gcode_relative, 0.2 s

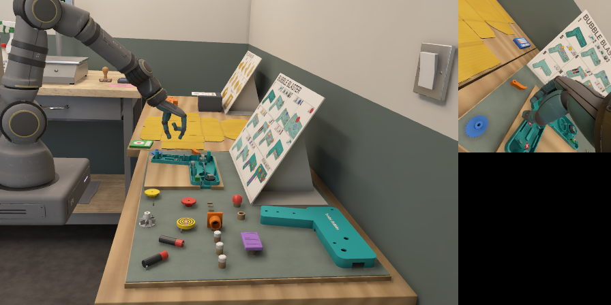R 424 212 84, 0 0 -100, 100 3 0, 10, tips 13 23 104, 13 55 106, 6 36 63. Base. Camera 451 -1063 442, 11 95 -30, 99 -9 5

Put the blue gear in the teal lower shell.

G91 G1 X-26.8 Y19.2 Z-3.8 A0.0 B0.0 C0.0 S10.3
